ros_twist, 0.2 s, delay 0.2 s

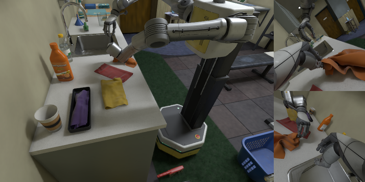R 601 -456 1083, 6 6 -100, 78 62 9, 28, tips 15 28 134, 25 72 136, 6 73 135, -11 73 131. L 612 -283 987, -2 -46 -89, 4 89 -46, 0, tips 17 -44 136, 25 -57 137, 6 -54 135, -11 -51 131. Base. Camera 738 733 1505, -23 -72 -66, -96 28 3

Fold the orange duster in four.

right_twist: {linear: {x: 0.000, y: 0.000, z: 0.000}, angular: {x: 0.00, y: 0.00, z: 0.00}}
right_gripper: {position: 0.029}
right_thumb: {thumb_x: 0.000, thumb_y: 0.000, thumb_z: 0.000}
right_index: {index_x: 0.000, index_y: 0.000, index_z: 0.000}
right_middle: {middle_x: 0.000, middle_y: 0.000, middle_z: 0.000}
right_ring: {ring_x: 0.000, ring_y: 0.000, ring_z: 0.000}
left_twist: {linear: {x: 0.000, y: 0.004, z: 0.133}, angular: {x: 0.11, y: 0.17, z: 0.50}}
left_gripper: {position: 0.000}
left_thumb: {thumb_x: 0.000, thumb_y: 0.000, thumb_z: 0.000}
left_index: {index_x: 0.000, index_y: 0.000, index_z: 0.000}
left_middle: {middle_x: 0.000, middle_y: 0.000, middle_z: 0.000}
left_ring: {ring_x: 0.000, ring_y: 0.000, ring_z: 0.000}
cmd_vel: {linear: {x: 0.000, y: 0.000}, angular: {z: 0.00}}
